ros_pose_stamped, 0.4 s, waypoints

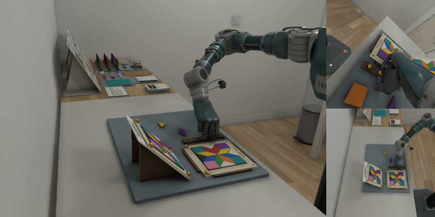R 387 -195 839, 1 0 -100, 1 100 0, 14, tips 17 27 107, 18 67 108, 7 43 74, -10 40 66, -21 39 59. Base. Camera 831 564 1287, -31 -88 -37, -94 33 2
pose: {position: {x: 0.3866, y: -0.1950, z: 0.8393}, orientation: {x: 0.004, y: 1.000, z: 0.000, w: 0.003}}
gripper: {position: 0.0137}
thumb: {thumb_x: 0.0173, thumb_y: 0.0266, thumb_z: 0.1067}
index: {index_x: 0.0176, index_y: 0.0674, index_z: 0.1082}
middle: {middle_x: 0.0066, middle_y: 0.0434, middle_z: 0.0744}
ring: {ring_x: -0.0097, ring_y: 0.0399, ring_z: 0.0656}
little: {little_x: -0.0215, little_y: 0.0394, little_z: 0.0594}
base: {forward: 0.0000, left: 0.0000, turn_left: 0.000}

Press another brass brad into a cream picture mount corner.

pose: {position: {x: 0.3868, y: -0.1950, z: 0.8394}, orientation: {x: 0.004, y: 1.000, z: -0.001, w: 0.003}}
gripper: {position: 0.0047}
thumb: {thumb_x: 0.0173, thumb_y: 0.0316, thumb_z: 0.1067}
index: {index_x: 0.0185, index_y: 0.0585, index_z: 0.1083}
middle: {middle_x: 0.0066, middle_y: 0.0434, middle_z: 0.0745}
ring: {ring_x: -0.0098, ring_y: 0.0399, ring_z: 0.0657}
little: {little_x: -0.0213, little_y: 0.0394, little_z: 0.0595}
base: {forward: 0.0000, left: -0.0001, turn_left: 0.000}
